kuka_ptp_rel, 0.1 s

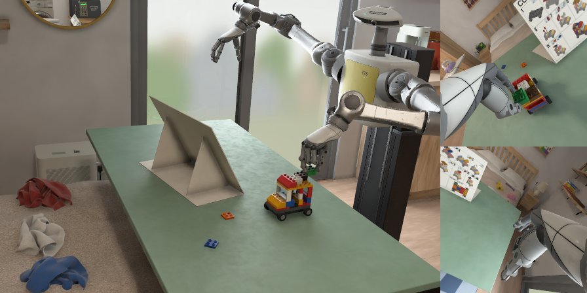R joints 62 105 -44 103 -82 69 -159, 511 -440 328, 0 0 -100, 100 0 0, 104, tips 9 -10 133, 25 112 135, 6 113 135, -11 113 131. L joints 33 83 -30 117 61 -67 48, 599 454 157, 1 0 -100, -100 -6 -1, 14, tips 15 -29 134, 17 -71 135, 7 -48 68, -11 -47 60. Torso joints 638. Base. Camera 1457 1680 749, -38 -86 -34, -92 38 6

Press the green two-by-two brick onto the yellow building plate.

L: GRIP(0.0)
